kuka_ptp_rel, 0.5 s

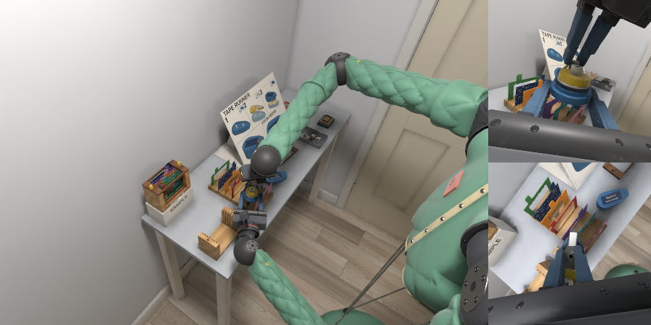R joints 77 33 -98 119 -127 102 134, 662 -89 221, 32 -34 -88, -73 -68 0, 15. L joints -2 7 -17 110 -95 48 -71, 645 -51 172, 41 -91 5, -91 -41 0, 56. Torso joints 850. Camera 373 588 1048, 30 -63 -71, -88 -47 4

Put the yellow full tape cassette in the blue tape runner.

R: PTP_REL {A1 -0.43, A2 -0.10, A3 -0.25, A4 -0.24, A5 -0.60, A6 -0.21, A7 0.24}
R: GRIP(0.4)
L: GRIP(46.4)
